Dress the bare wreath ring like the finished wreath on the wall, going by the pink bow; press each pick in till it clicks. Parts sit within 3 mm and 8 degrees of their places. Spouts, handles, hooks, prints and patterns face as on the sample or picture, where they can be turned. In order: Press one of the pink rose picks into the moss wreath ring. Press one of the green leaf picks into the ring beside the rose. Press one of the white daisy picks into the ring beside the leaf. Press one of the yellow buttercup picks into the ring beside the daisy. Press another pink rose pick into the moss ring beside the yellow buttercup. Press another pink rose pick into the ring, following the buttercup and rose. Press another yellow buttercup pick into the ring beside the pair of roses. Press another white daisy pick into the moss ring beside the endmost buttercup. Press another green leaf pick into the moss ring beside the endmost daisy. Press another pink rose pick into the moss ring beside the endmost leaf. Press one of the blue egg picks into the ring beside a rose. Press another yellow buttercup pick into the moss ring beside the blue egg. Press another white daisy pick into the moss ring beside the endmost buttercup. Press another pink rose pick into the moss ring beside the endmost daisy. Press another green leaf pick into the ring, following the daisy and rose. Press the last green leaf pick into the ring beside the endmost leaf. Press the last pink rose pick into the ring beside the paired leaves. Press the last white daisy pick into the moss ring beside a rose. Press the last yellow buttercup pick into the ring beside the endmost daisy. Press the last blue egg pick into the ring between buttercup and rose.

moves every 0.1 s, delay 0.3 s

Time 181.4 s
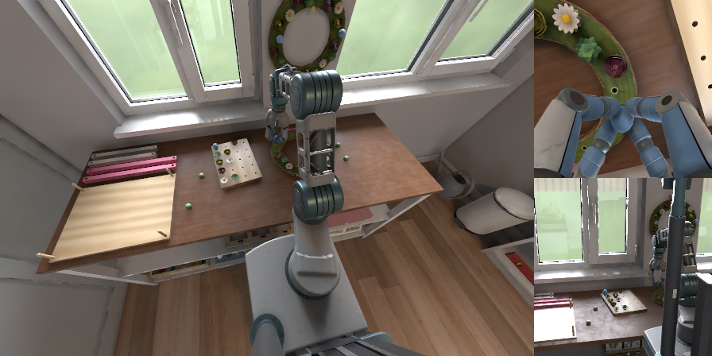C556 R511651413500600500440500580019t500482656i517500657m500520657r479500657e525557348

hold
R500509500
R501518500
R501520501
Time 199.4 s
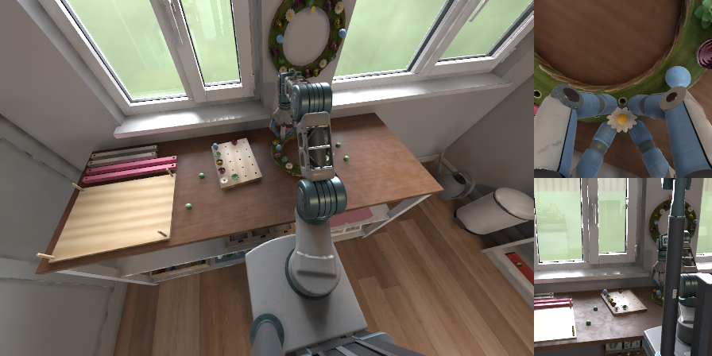C556 R519660431500600500400500506027t500477655i521500656m500523656r476500656e528572363

R500514500
R500513500
R500514500
R500514500t500518490m500469481
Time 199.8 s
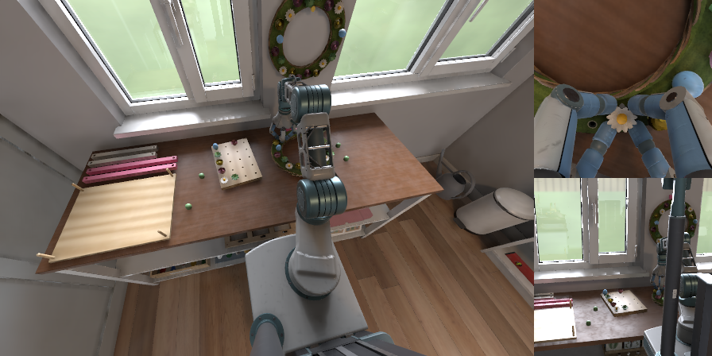C556 R519666432500600500400500506026t500477655i521500656m500523656r476500656e528574365

hold
hold
R500504500
R500496500
R500494500
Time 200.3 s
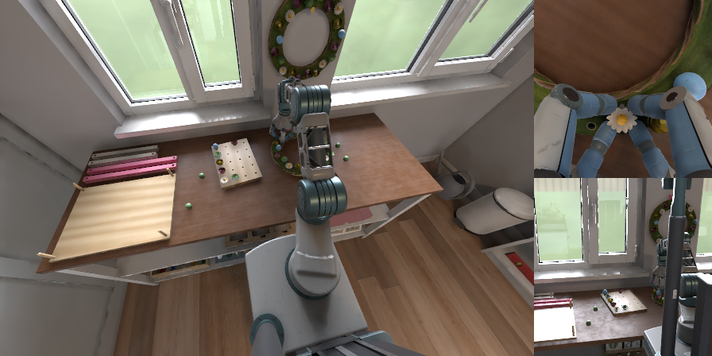C556 R519667432499600501400499506026t500477655i521500656m500522656r476500656e528574366

hold
hold
hold
R500500500t500514494i475500486m500476487r525500487
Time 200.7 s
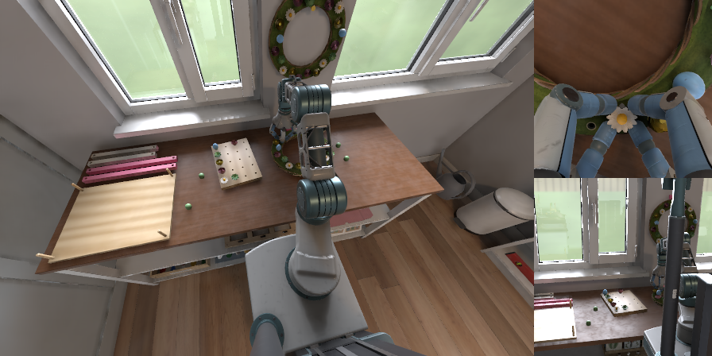C556 R519666431499600500400499506026t500477655i521500656m500522656r476500656e528574365

R500501500t500505498i491500496m500491496r509500496
R500495500t500499500i501500500m500501500r499500500
R499485500t500497500i503500500m500503500r497500500
R495475499t500495500i505500500m500505500r495500500
R488470498500502499500t500485501i517500500m500515500r486500500
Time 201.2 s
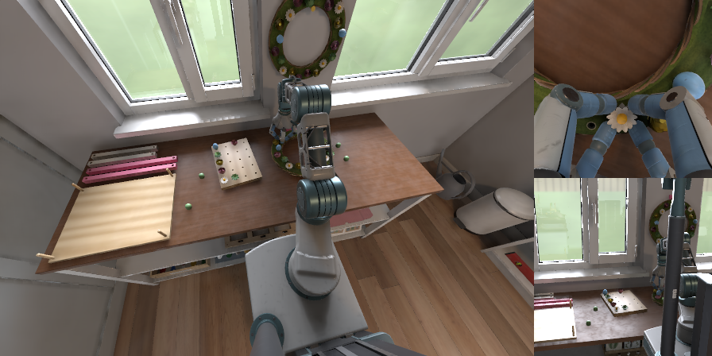C556 R519666431499600500400499506029t500476656i522500657m500524656r475500657e528574365

R473475497500505499500t500487502i516500501m500514501
R457483496499508500500
R447492494499509500500
R446498494500510500500t500499500m500502500
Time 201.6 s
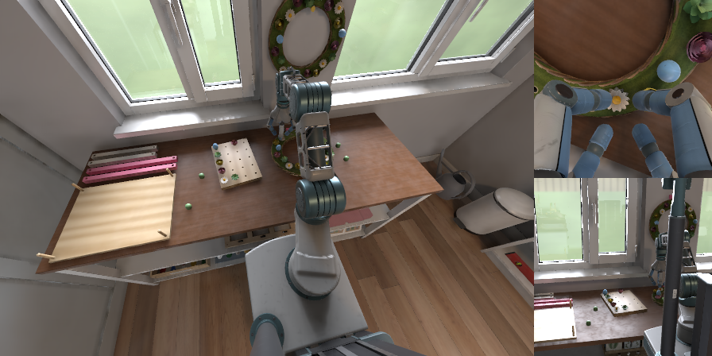C556 R515656431500600501400500508048t500466656i532500657m500533657r466500657e526571363

R446500494500510500500t500499500
R446500494500510500500
R445500494500510500500
R446501494500509501500
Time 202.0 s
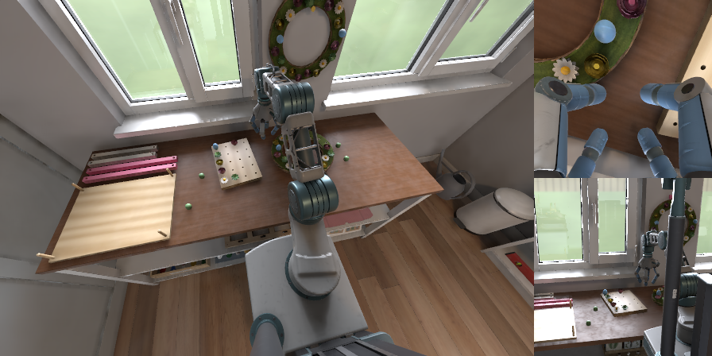C556 R493652429500600500402500522060t500460657i540500658m500540657r460500657e515571362

R446502494500509501500
R449504495500509500500
R461508496500507500500
R476510498500504500500
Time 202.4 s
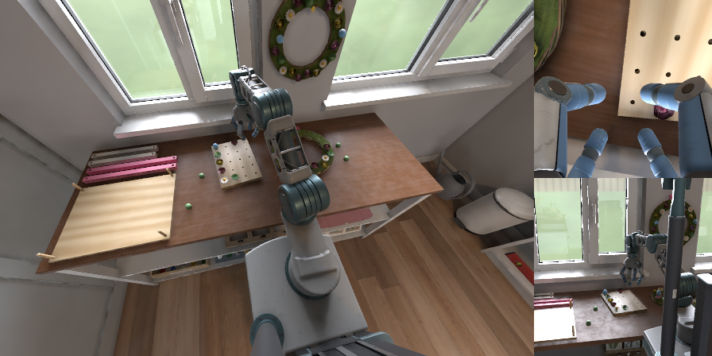C556 R470653427500600500407500536061t500460657i540500658m500540657r459500657e501576362

R491507499
R497502500
R500500500501500501500
hold
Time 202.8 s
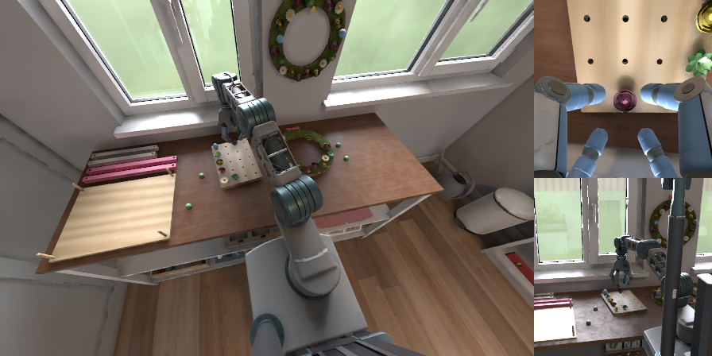C556 R455656425500600499410501544061t500460657i540500658m500540657r459500657e489584362

R500500500500500500500
hold
R500500500
hold
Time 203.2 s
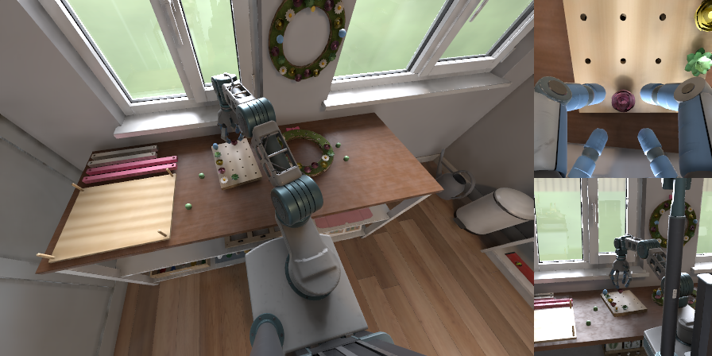C556 R455656425500600500410500544061t500460657i540500658m500540657r459500657e489583362

hold
R500513500t500505500i495500500m500496500r504500500
R500524500
R500526500t500505500i494500499m500496500
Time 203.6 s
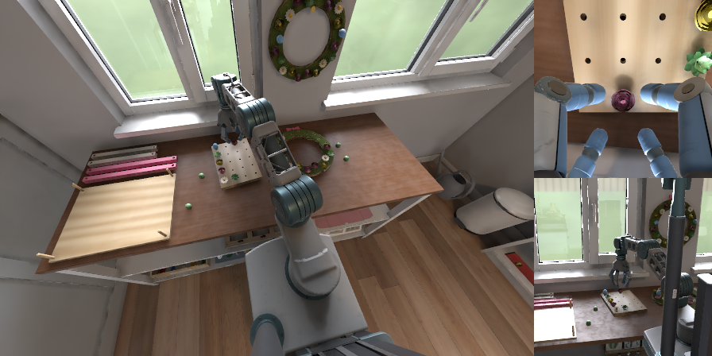C556 R455656425500600500410500544061t500460657i540500658m500540657r459500657e489583362

R500519500t500505500i494500499m500496500r504500500
R500512500t500505500i495500500m500496500
Rt500505500i496500500m500496500r504500500
R500501500t500505500i496500500m500496500r504500500
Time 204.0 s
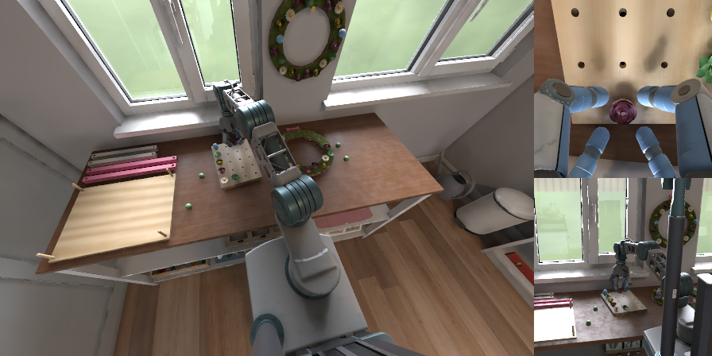C556 R455665425500600500410500544052t500465657i535500657m500536657r463500657e489585363

Rt500505500i496500500m500496500
Rt500505500i496500500m500496500r504500500
Rt500505500i496500500m500496500
Rt500505500i496500500m500496500r504500500
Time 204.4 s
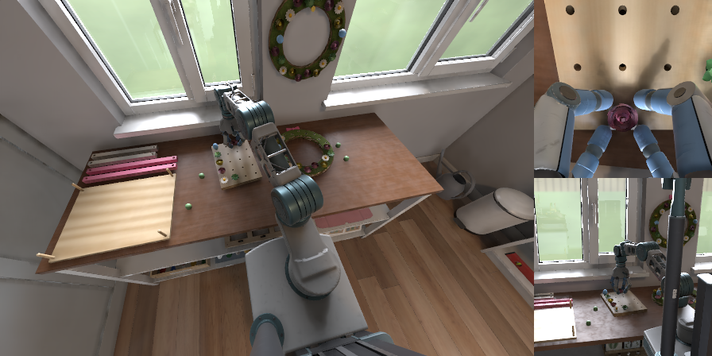C556 R455667425500600500410500544039t500473657i529500657m500531657r468500657e489586363

Rt500505500i496500500m500496500
Rt500501500i496500500m500496500r504500500
Rt500499499i496500500m500501500
Ri501500500r504500501
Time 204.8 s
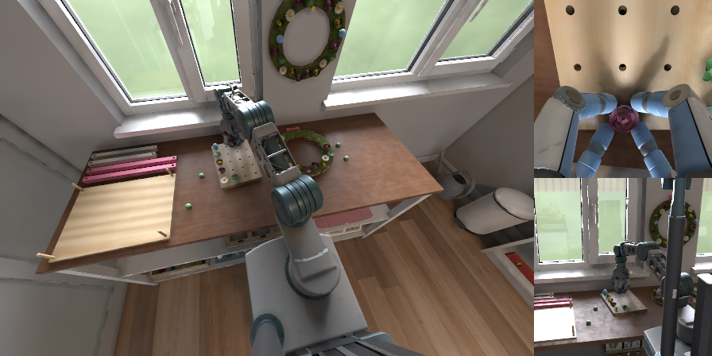C556 R455667425500600500410500544031t500478658i525500657m500527657r472500657e489586363

Rr501500501
Rt500509497i486500494m500486495r511500495
Rt500516493i475500488m500475489r522500489
Ri477500489m500477490r520500489
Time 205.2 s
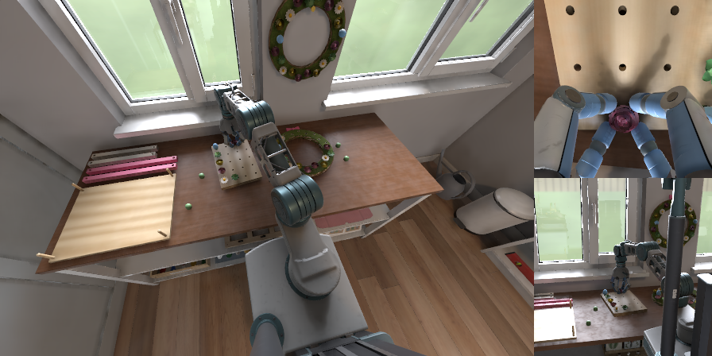C556 R455667425500600500410500544033t500476657i525500658m500528657r474500658e489586363

Rt500516493i475500487m500475488r523500488
R501498500
R501489500r522500488
R501479500t500515492
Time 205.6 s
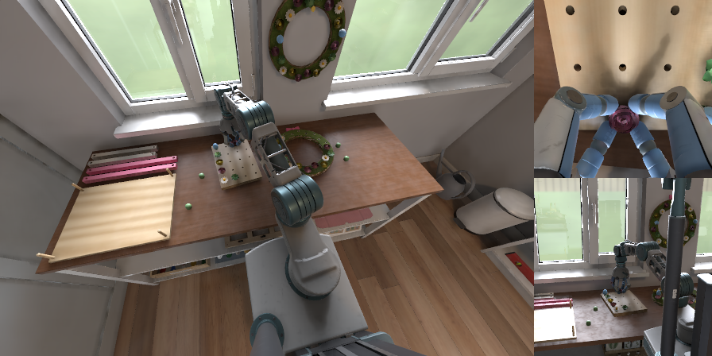C556 R455667425500600500410500544027t500479656i522500657m500525657r476500657e489586363

R504469501500502500500
R511464503500503500500
R525466507500507500500
R537473510500510500500m500475487
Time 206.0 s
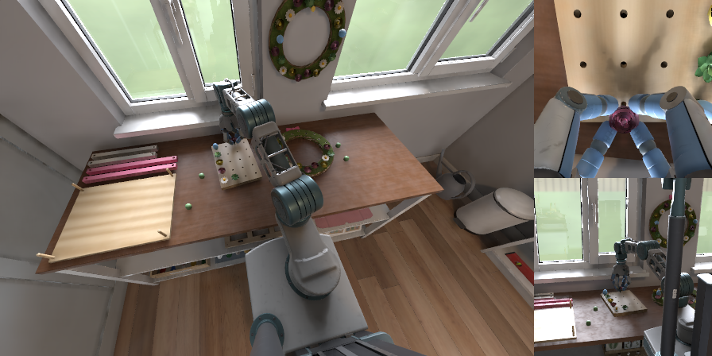C556 R456659425500600500411500545027t500479656i522500657m500525657r476500657e490583362

R545484512499512500500
R548493513499513500500
R550499514500514500500
R550500513500514500500
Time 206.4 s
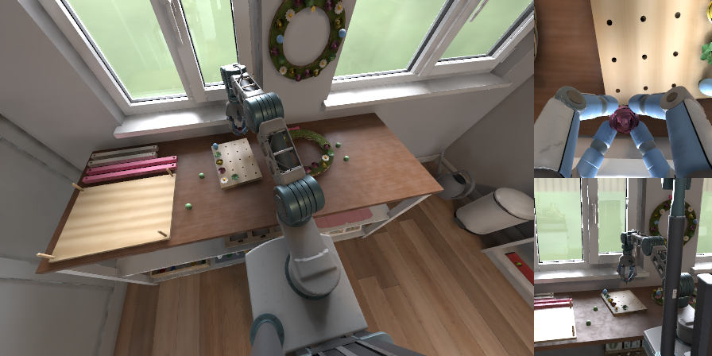C556 R470647429500600500417500556027t500479656i522500657m500525657r476500657e498578363

R549499513500513500500
R549500513500513500500
R550501513500514499500
R550501513500514499500
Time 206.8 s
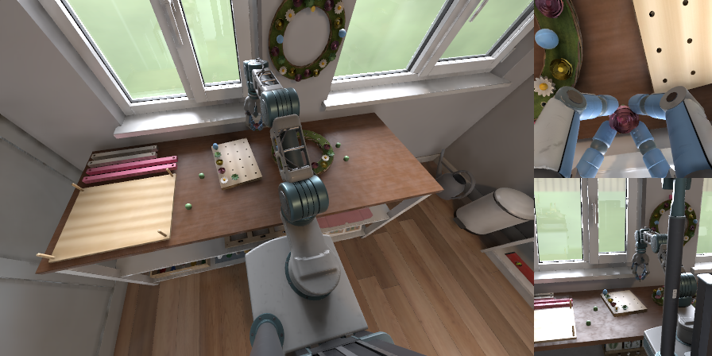C556 R491647435500600500431500572027t500479656i522500657m500525657r476500657e509576365

R549504513500514500500
R546508512500513500500
R534511509500509500500
R520512506500505500500
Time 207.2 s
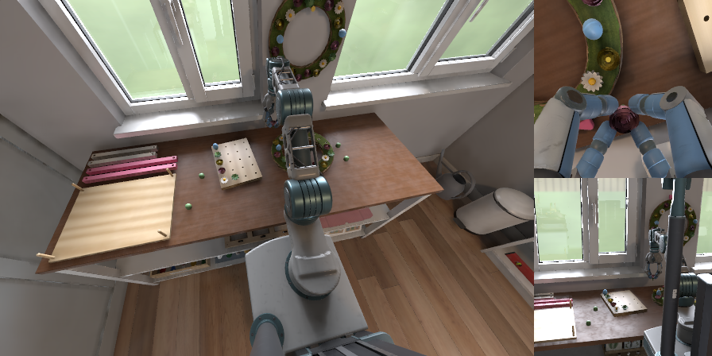C556 R512648440500600500447500585027t500479656i522500657m500525657r476500657e520579368

R508507503
R502503501
hold
hold
